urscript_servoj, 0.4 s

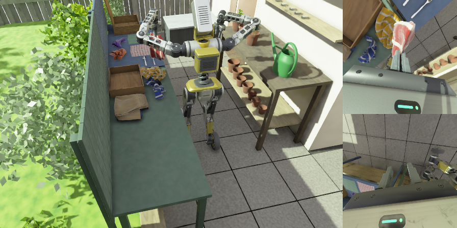R joints 135 63 -111 123 -76 89 -53, 386 -251 1134, 26 -1 -97, -91 -34 -24, 40. L joints 120 61 -94 94 106 -111 71, 422 334 1170, 0 0 -100, 58 -82 0, 4. Torso joints 440. Base. Camera -1714 569 2112, 74 -12 -66, -19 -98 -3
servoj([2.3604, 1.1032, -1.9409, 2.1397, -1.3228, 1.5447, -0.9279]) # right
rq_move(162) # right
servoj([2.0867, 1.0656, -1.6364, 1.6401, 1.8535, -1.9365, 1.2309]) # left
rq_move(246) # left
set_torso([0.440])
set_base([0.000, 0.000, 0.0000])

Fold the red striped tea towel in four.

servoj([2.3598, 1.1029, -1.9412, 2.1392, -1.3236, 1.5439, -0.9283]) # right
servoj([2.0863, 1.0652, -1.6365, 1.6390, 1.8531, -1.9361, 1.2299]) # left
rq_move(241) # left
set_base([0.013, 0.000, 0.0004])
